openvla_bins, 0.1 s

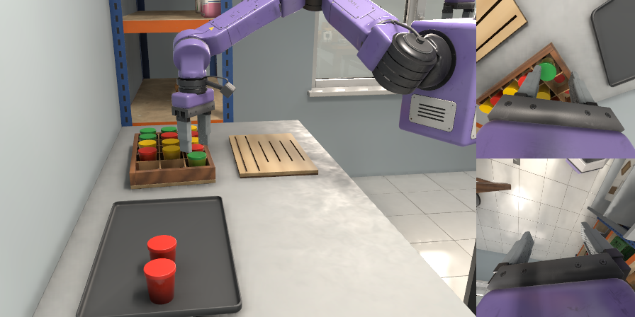R 711 -414 1469, 1 94 34, -84 19 -50, 94. L -100 -36 1043, 1 94 34, -57 28 -77, 56. Base. Camera 425, -1 -94 -35

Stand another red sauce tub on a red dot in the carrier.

128 128 128 128 128 128 255 127 134 110 128 128 128 151 128 128 128
